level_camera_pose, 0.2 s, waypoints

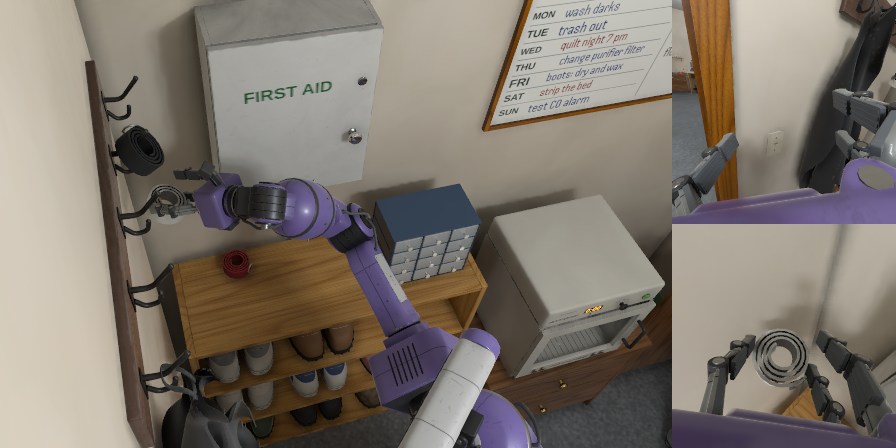R -272 1024 860, -83 41 37, 48 20 85, 82. L 79 1103 72, -96 7 26, 22 -35 91, 128. Camera 1601, 5 78 62, 100 -7 0
R432756465417541537548520585082 L520776268404507526522465591128

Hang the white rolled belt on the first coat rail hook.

R433742466413533536545523586072
